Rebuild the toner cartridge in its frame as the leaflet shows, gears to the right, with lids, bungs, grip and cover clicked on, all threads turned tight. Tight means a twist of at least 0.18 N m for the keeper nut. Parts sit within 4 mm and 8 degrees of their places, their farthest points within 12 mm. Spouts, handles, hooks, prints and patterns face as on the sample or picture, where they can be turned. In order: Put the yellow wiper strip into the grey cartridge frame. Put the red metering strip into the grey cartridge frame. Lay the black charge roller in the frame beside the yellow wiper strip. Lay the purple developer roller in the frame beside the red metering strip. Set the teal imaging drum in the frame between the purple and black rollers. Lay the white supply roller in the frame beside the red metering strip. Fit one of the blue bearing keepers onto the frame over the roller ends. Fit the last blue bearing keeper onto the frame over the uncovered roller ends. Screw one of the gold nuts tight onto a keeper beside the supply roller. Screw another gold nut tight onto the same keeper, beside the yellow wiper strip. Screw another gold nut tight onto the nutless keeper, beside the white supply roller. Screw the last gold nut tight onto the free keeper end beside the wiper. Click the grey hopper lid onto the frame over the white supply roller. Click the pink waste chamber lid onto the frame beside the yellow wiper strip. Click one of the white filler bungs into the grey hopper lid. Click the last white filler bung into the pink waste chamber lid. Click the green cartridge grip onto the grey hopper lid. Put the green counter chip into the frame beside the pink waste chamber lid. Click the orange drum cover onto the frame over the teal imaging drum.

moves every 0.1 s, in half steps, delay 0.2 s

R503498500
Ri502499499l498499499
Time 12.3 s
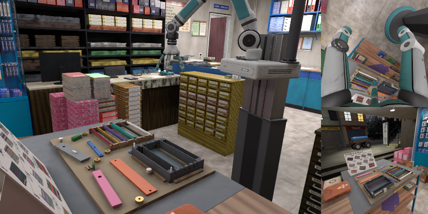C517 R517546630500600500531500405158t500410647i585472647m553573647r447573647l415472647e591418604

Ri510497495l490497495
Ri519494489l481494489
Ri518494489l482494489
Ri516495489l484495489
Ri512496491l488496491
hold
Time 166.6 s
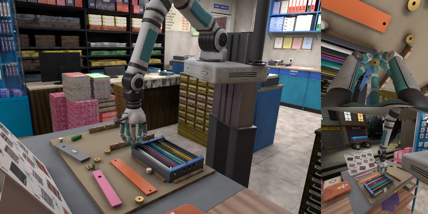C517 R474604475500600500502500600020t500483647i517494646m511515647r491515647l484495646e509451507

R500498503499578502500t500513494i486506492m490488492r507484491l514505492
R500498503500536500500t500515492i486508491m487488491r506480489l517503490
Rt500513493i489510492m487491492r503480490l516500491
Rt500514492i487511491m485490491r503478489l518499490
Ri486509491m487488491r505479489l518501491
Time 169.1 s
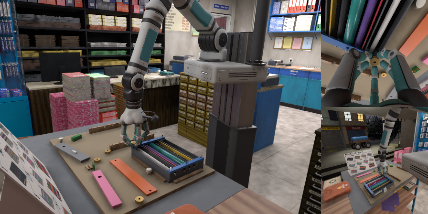C517 R474604476500600500402500480030t500477647i522493647m514518647r487519647l478493646e509451507

hold
hold
R500498503499504502500t500502500i497501500m498498500r501498500l501500501
R500498503499510502500t500505500i495502500m496496500r503495500l504501501
R502498501500520500500t500505500i494502500m496496500l504501500
R503498503500532500500t500505500i494502500m496495500r503495500l506502500
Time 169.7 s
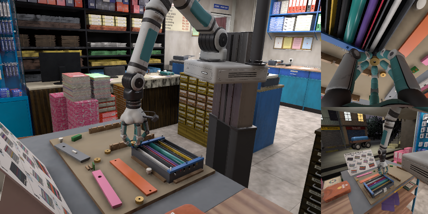C517 R474604476500600500402500482028t500478647i521493647m513518647r487518647l478493647e510451507

R500500503500548500500t500500499i499500499m498497499r501499499l506502499
R502500504500562500500m499499499l503501500
R502500504500568500500t500506497i491505495m494494496r505492496l507501496
R502498501500568500500t500511495i484507492m489489492r509487492l513503492
R502498501500568500500m489488492l514502492
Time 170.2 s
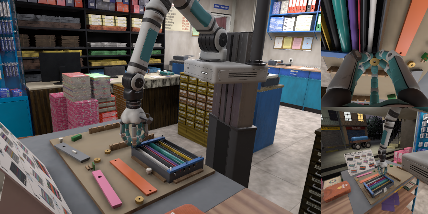C517 R474604476500600500403500523022t500480646i519493647m513514647r489515647l482496648e510451507

R500498503500568500500m489489492
R500498503499568502500t500510495i485505492m488489491r508488492l515501492
R500498503499568502500t500512494i483507490m486488490r508486491l516501491
R500498503500568500500t500513493i482508489m484487489r509484490l518501490
R500498503500570500500t500514493i481509489l519501490
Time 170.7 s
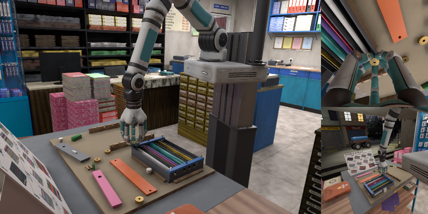C517 R474604476500600500435500576019t500482646i517493647m514512647r491514646l482498646e509451507

R500498503500570500500i481510488m482488488r508483490l518500490
R500498503500566500500m481489489r507483490
R500498503500550500500i484512489r505481489l519497490
R503496503500534500500i486515490m480492489r504480489l520494490
R503496503500526500500i488517490r502479489l520492490
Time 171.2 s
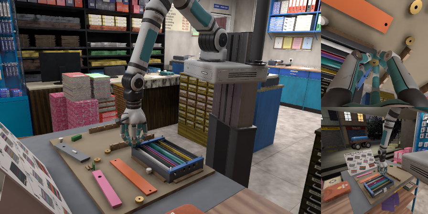C517 R474604475500600500490500599019t500482646i513489646m514509646r495516646l482501646e509451507

R502496501499524502500i488518490m479493489r501478489l520491490
R502496501499524502500t500514492i489519490r500477489l520490490
R502498501500500500500i489520490l520489490
Rm480493489r499476489
hold
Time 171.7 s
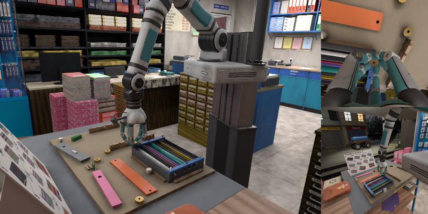C517 R474604476500600500510500599018t500483646i513489646m513510646r495516646l482499646e509451507

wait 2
Ri488517491m484491491r502478489l520495491
Rt500507497i494506496m493495496r503491496l509499496
Rt500499500i499500500m500499500r500499500l500501500
Ri501500500m500501500r499500500l499500500
Rr498500500
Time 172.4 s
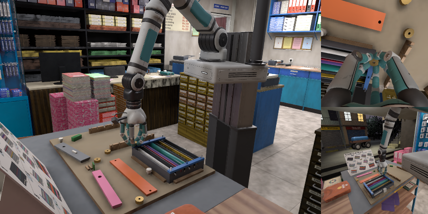C517 R474604476500600500505500600019t500482647i513490646m512511647r494517647l481497646e509451507

Rt500500499i501501499m499501499l500498499
Rt500499499i502501499m500501499r498500499l499498499
Rt500495500i507500500m503505500r495504500l496496500
Rt500494500i510501500m503508500r493504500l495495500
Rt500496500i507502500m502506500r493502500l497497500
Rt500499500i504502500m500503500r496500500l500499500
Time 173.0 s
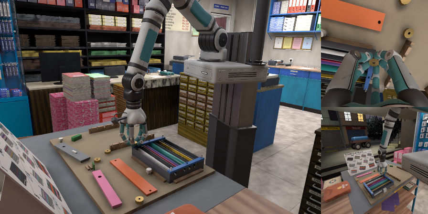C517 R474604476500600500506500600024t500479646i516489646m513514646r492519646l478496646e509451507

R500484503500490500500
R496462502500476500500
R480456493500450500500
R458466485500420500500i500501500
R445482479500402500500i500501500m500501500
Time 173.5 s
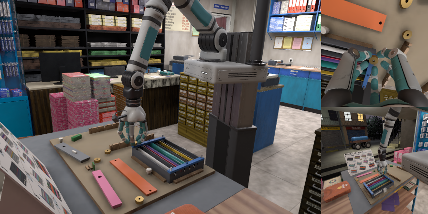C517 R474601475500600500498500600033t500476646i523492646m515519646r485521646l476493646e511449508

R442492479500398500500i500501500
R445496479500398500500i500500501
R447498478499396502500
R449498480499396502500
R449500480500396500500
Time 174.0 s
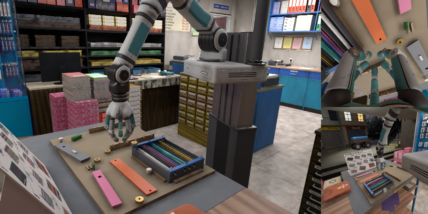C517 R460596470500600500423500564034t500476646i523492646m515520646r485521646l477493646e507452509

R449506480500396500500
R450516481499398502500
R453528484499398502500
R462544486500396500500
R472556489500400500500
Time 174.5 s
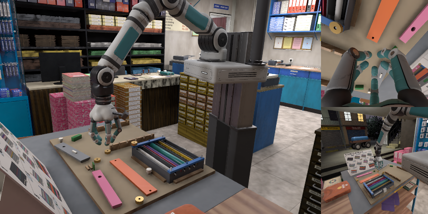C517 R446598463500600500403500474034t500476646i524492647m515520646r485521646l477493646e502462507

R485554495499426502500
R496540499499456502500
R502522501499480502500
R503508503499492502500
R502500504
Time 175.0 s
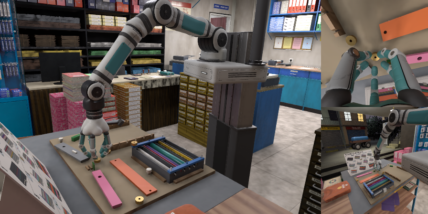C517 R439611460500600500446500416034t500476646i523492647m515520646r485521646l477493646e497476505

hold
R500498503500500500500
hold
hold
R502500501
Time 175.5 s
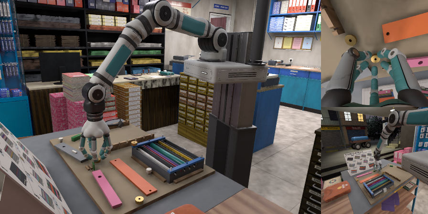C517 R439613461500600499450499414034t500476646i523492647m515520646r485521646l477493646e497477505

R503506500500498500500
R504512498
R501514498502498501500
R500512500
R502506501500500500500
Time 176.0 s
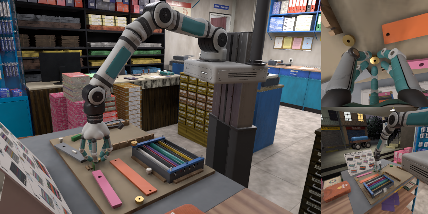C517 R439615460500600500451500413034t500476646i523492647m515520646r485521646l477493646e496479504

hold
R502498504
hold
hold
hold
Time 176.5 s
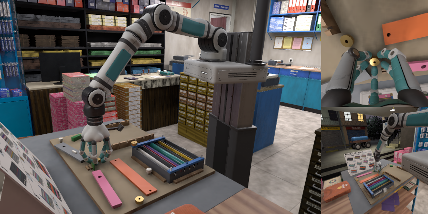C517 R439616460500600500451500413034t500476646i523492647m515520646r485521646l477493646e496481504

hold
R500498503
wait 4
Rt500503500i496501500m498498500r502498500l503500500
Rt500505500i495502500m497497500r502496500l504501500
Rm497497500r502496500
Rt500505500i494502499m498496500r503496500l504501500
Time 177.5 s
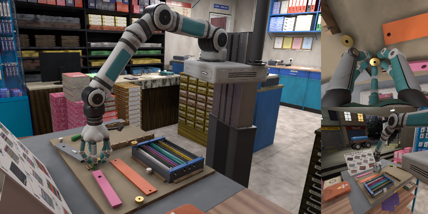C517 R439616460500600500451500413034t500476646i523492647m515520646r485520646l477493646e496481504

Rt500505500i494502499m498496500r503496500l504501500
Rt500503500i494502500m498496500r503496500l504501500
Rt500499500i499500500m501500500r500500499l504501500
Ri500500499r500500499l505502500
Rt500505498i494502497m497495497r504495497l504501498
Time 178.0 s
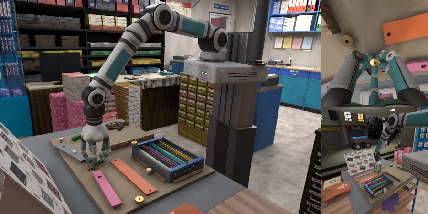C517 R439616460500600500451500413023t500482647i518494648m512517647r488516647l482494647e496481504

Rt500509496i489504494m493491495r507491495l508503495
Rt500510496i486504493m492489494r508489494l510503493
hold
R500496503
R500494503
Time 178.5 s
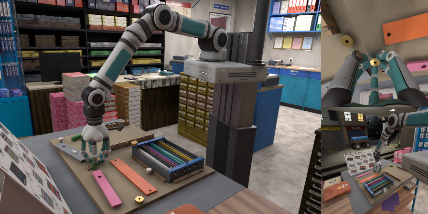C517 R439616460500600500451500413021t500483647i518495647m511516647r489515646l485495646e496481504

R503482503500494500500l508504496
R505462504500484500500
R513438509500466500500
R531420519500442500500
R556426533500422500500
